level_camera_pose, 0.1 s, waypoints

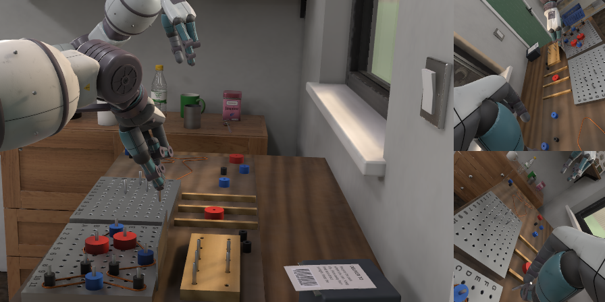R -110 328 1052, 32 95 4, 14 -9 99, 0, tips 22 46 153, 25 68 154, 9 55 79. L -101 163 1550, 19 98 6, -45 4 89, 33, tips 21 -21 153, 22 -95 155, 8 -54 93. Camera 463, 1 25 97, 100 -4 0
R472582513532595504514491599000t500500500i500500500m500500500 L475541637519598506455504589033t500500500i500500500m500500500

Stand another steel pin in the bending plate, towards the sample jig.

R451585524531595509501490600001t501506498i501494498 L475541637519598506454504589033m500501500
